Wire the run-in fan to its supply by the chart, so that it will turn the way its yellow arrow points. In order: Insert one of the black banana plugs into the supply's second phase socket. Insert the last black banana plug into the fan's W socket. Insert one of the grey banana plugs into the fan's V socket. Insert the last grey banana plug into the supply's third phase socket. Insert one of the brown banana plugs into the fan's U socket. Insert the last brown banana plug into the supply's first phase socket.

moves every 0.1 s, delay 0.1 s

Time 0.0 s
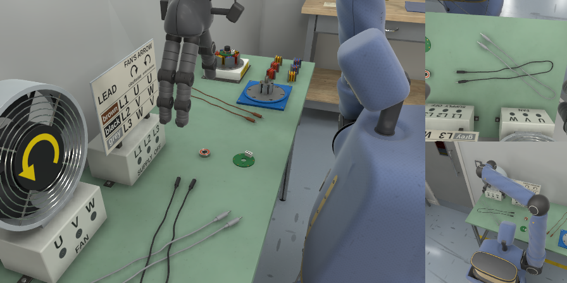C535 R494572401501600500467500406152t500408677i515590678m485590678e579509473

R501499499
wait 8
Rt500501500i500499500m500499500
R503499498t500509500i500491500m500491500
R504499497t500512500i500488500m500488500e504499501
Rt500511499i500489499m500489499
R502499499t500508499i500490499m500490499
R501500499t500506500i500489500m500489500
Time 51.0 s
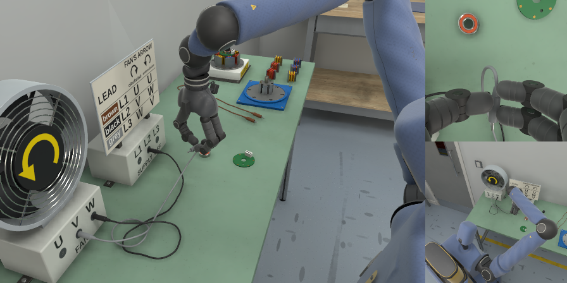C535 R492639452500600500569500428002t500486659i515510660m485511660e599538486

R492507519500538500500t500514491i500489493e492513513
R491510520500538500500e492513512
R492513519500537500500t500516491i500488493m500487493e495506504
R492513518501535500500e495505503
R493512518501534500500t500516490i500487492m500486492e493510509
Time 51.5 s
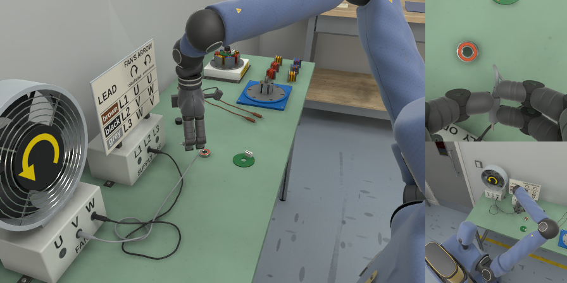C535 R487645463500600500508500400002t500486659i515510661m485512661e595543489

R493513516500530500500t500517489i500486491m500484491e492514513
R493512514500524500500
R491511509501515501500
R490511505501507501500t500518488i500485491
R493506501t500519487i500484490m500483490
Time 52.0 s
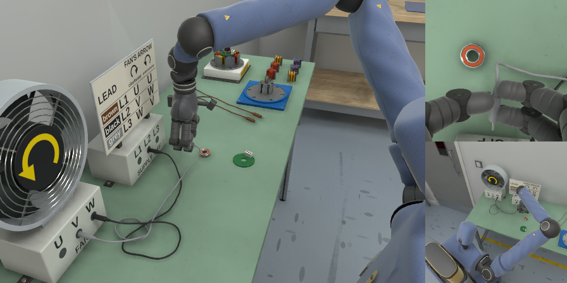C535 R482653470500600500471500404002t500486659i515510661m485512661e591549494

R497501500
hold
Rt500520486i500483489m500482489
R499499499
R490499502500501500500
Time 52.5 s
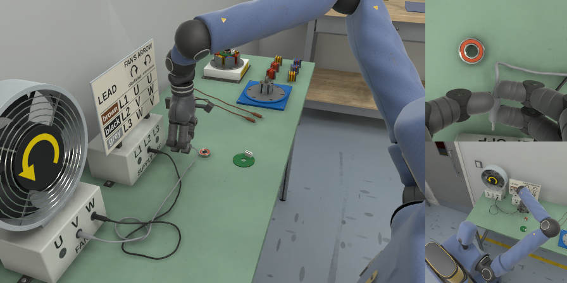C535 R481653470500600500471500404002t500486659i515510661m485512661e590549494

R481498505t500521485i500482489m500481488
R478498507500501499500
R480498506e482501492
R485498504t500522484i500481488m500480488
R490498502
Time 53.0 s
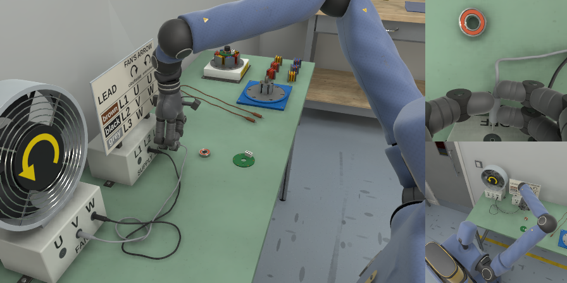C535 R472653474501600500470500405002t500487659i515510661m485511661e581549490

R493499502t500523483i500480487m500479487
R493499501
R495499500t500524482i500480486m500478486
hold
hold
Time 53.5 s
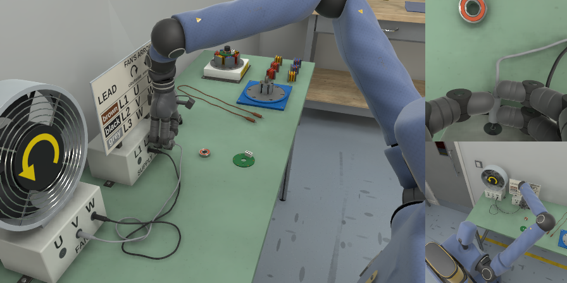C535 R469653474500600500470500405001t500487659i515509661m485511661e579550489

hold
R499499499500501500500
R497499500
R494499501
R493499501
R492499502
R491499502
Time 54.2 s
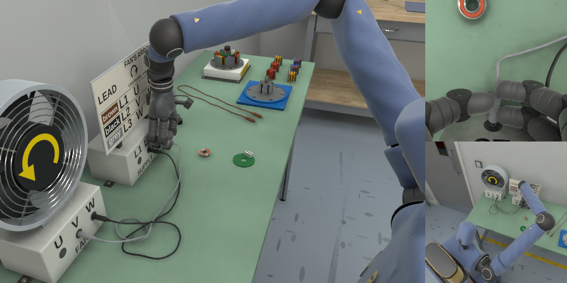C535 R468653475500600500469500405001t500487659i515509661m485511661e577550489

R491499503
hold
R494500501
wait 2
R497500500t500522484i500482488m500480488
R499500499t500510492i500493494m500492494
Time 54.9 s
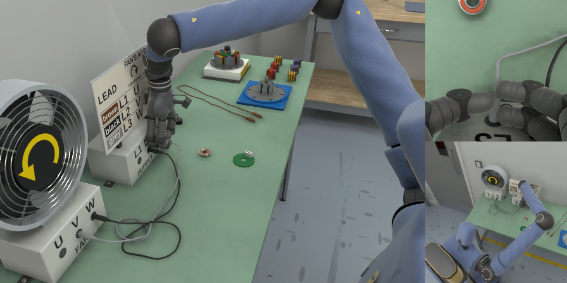C535 R467653475500600500469500405001t500487659i515509661m485511661e576551489

R500500499t500496499i500507498m500505498
Rt500490501i500512500m500510500
Rt500489502i500513501m500511501
Rt500492501i500508501m500509501
Rt500498499i500502500m500508501
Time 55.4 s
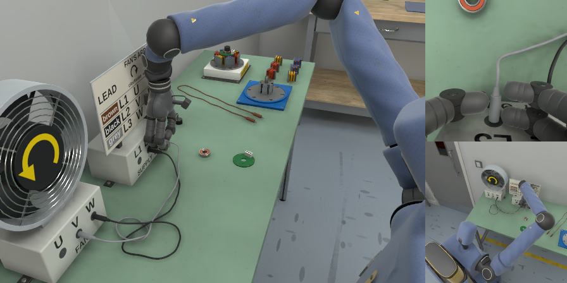C535 R466653475500600500469500405020t500477660i515521660m485518659e577551489

R500498498t500501499m500507501
hold
hold
R505488499501497500500
R511477501500492500500e512487493
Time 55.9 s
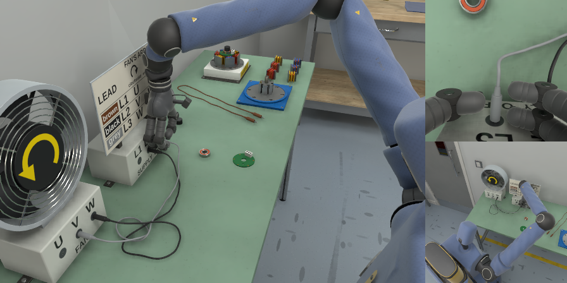C535 R467652476500600500470500404024t500477659i515522660m485525660e578550489

R521476508500481500500m500499501e522484495
R529483516500470500500m500496500e529487500
R532489520499465500500e531489502
R533490521499464500500e530489501
R533492520499463499500e528488499
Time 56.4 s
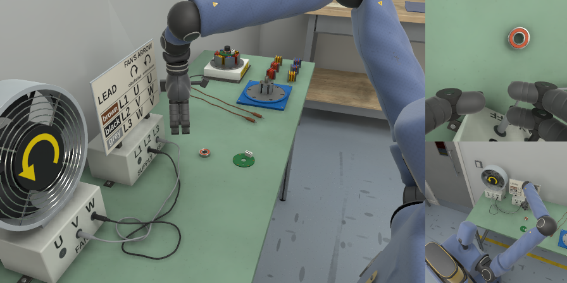C535 R481643484500600498522498402022t500477659i515522660m485522660e594542488

R533493520500463499500e527489498
R532495520500464499500e525496504
R532496520500464499500e523502509
R533498520500463499500
R533499520500463498500
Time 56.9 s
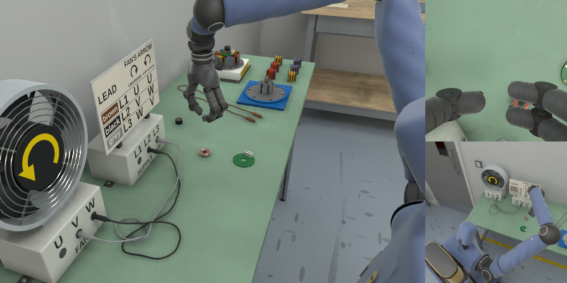C535 R499641496502600497578497438022t500477659i515522660m485522660e609539490

R533498519500463498500e520501506
R533500519500463498500e521504508
R533502521500464498500e522499502
R532502520501464498500e522501504
R532503519501463499500e523507511
